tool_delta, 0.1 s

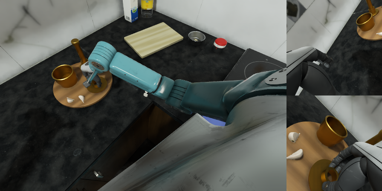R -212 490 385, 0 100 0, -77 0 64, 30, tips 15 23 124, 22 68 125, 4 68 125. L -454 340 69, 0 100 0, 43 0 -90, 96, tips 15 12 123, 21 -106 124, 4 -106 125. Base. Head -37 57. Camera 531, 0 84 54, 100 0 0

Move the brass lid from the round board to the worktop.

R500500497500500500485t503522494i499484496m501493498 B500500500
